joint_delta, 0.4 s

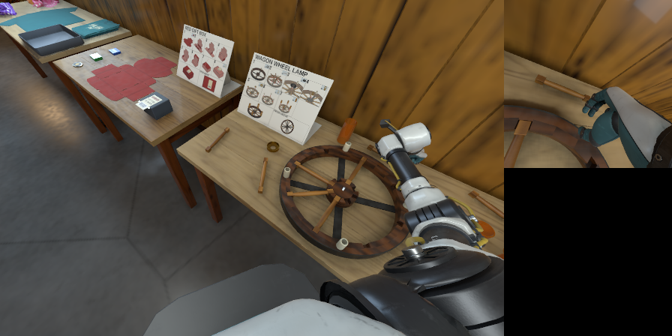R joints 14 51 57 16 -63 66, 363 -742 881, 0 0 -100, 16 -99 0, 27, tips 15 26 125, 23 67 125, 6 68 125, -10 40 66, -21 39 59. Torso joints 407. Base. Camera 66 -32 1503, 58 -21 -78, -34 -94 0

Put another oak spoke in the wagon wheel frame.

R500500500500500500501t500500500i500500500m500500500r500500500l500500500 B466443549
